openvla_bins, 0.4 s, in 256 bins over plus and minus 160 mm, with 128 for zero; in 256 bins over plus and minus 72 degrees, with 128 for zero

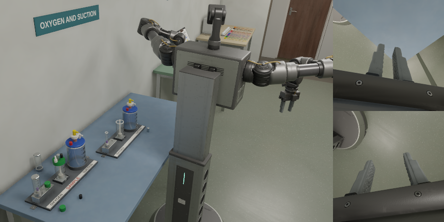R 716 -7 1778, -6 89 45, 93 -11 34, 52. L 72 -224 2102, -5 89 45, -21 -45 86, 16. Base. Camera 1052, 6 -89 -46

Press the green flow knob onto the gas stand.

128 128 128 128 128 128 121 128 128 128 128 128 128 38 35 128 128
